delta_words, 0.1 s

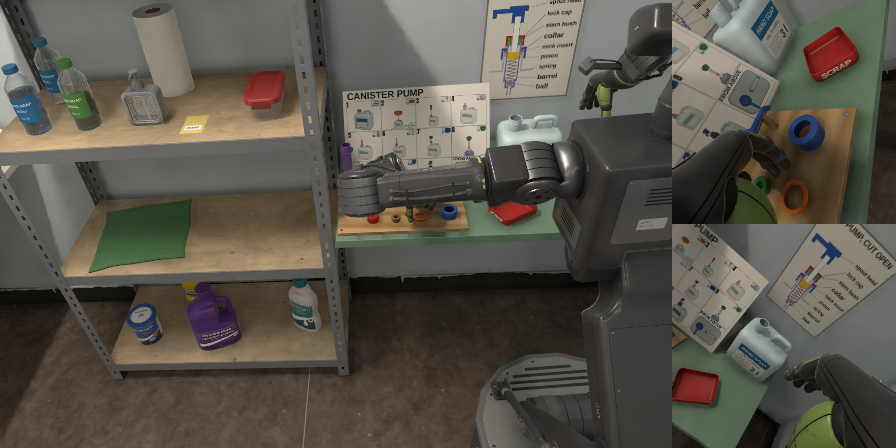R 522 663 1086, 0 100 0, -3 0 100, 96, tips 15 -12 123, 21 106 124, 4 106 125, -13 107 122, -28 104 102. L 146 973 1173, 0 100 1, -73 0 -68, 56, tips 15 -11 124, 24 -83 125, 6 -82 125, -10 -40 66, -22 -39 60. Base. Camera 1742, -6 65 76, 100 9 0

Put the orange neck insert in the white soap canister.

R right 0t500500500 L down 4 away 1 open 1t500500500i499500500m500500500r500500500l500500499 B500500500
